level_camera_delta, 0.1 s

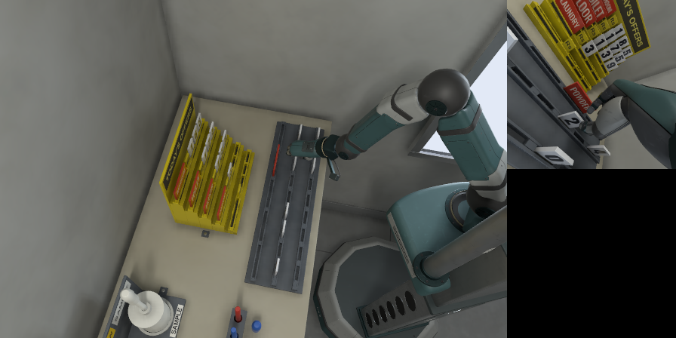R 177 1175 671, -4 95 32, -97 -11 20, 9, tips 15 29 124, 15 65 125, 7 43 74. Base. Camera 1245, 2 88 47, 100 -3 0

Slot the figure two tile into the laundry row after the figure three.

R500500500t500499500i500500500m500500500 B500500500
